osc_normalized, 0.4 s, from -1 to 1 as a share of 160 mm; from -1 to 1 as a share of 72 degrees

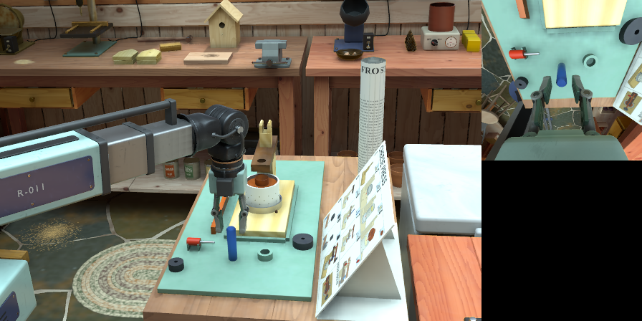R 523 -383 799, 0 0 -100, 1 -100 0, 37. Base. Camera -651 -623 1487, 90 16 -41, 16 -99 -5

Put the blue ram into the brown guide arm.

[-0.001, 0.001, -0.047, 0.000, 0.000, 0.000, 0.22, 0.000, 0.000, 0.000]
